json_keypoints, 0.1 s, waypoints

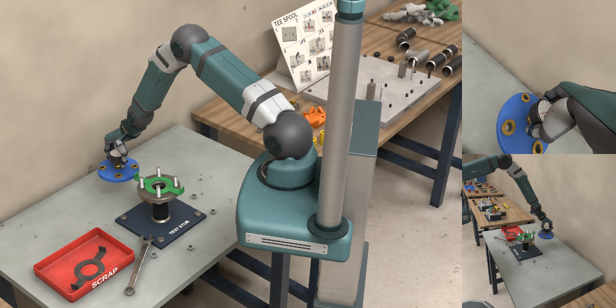R 626 -305 139, -1 0 -100, 87 -49 -1, 26, tips 16 24 124, 21 68 125, 4 62 124. Base. Camera -112 1333 1333, 19 -81 -55, -97 -23 0
{"arm": {"points": [627.4, -305.6, 259.2, 605.9, -294.0, 139.5, 645.6, -316.4, 138.9], "thumb": [15.7, 24.4, 124.0], "index": [21.1, 68.1, 124.7], "middle": [4.2, 62.0, 124.5]}, "base": [0.0, 0.0, 0.000]}

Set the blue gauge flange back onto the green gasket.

{"arm": {"points": [601.9, -292.5, 337.1, 587.6, -285.0, 217.1, 614.9, -300.4, 217.0], "thumb": [16.7, 46.1, 117.4], "index": [20.3, 53.8, 120.8], "middle": [4.0, 56.9, 122.8]}, "base": [-0.1, 0.0, 0.000]}
